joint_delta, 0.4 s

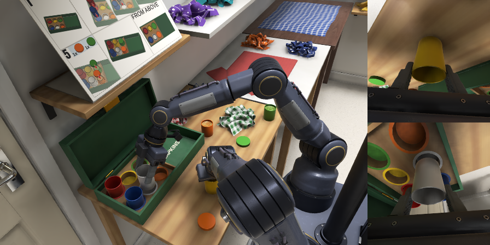R joints -43 49 -19 70 18 51 -46, 548 135 107, 19 43 -88, -91 40 0, 55. L joints -9 15 26 128 -34 26 10, 359 13 61, 30 -36 -88, 76 65 0, 56. Torso joints 331. Base. Camera 94 556 802, 42 -65 -64, -87 -49 -8

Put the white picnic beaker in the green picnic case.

R504505504509502486495497 L500501499500499499501497 B500500500
